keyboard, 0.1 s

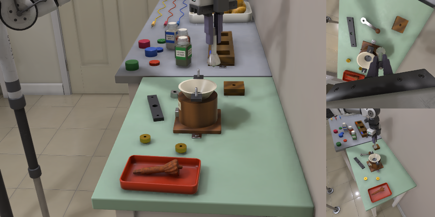R 114 310 1016, 1 100 0, 90 -1 44, 13. Camera 512, -2 44 90, 100 5 0

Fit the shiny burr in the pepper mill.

> a12 s18 x13
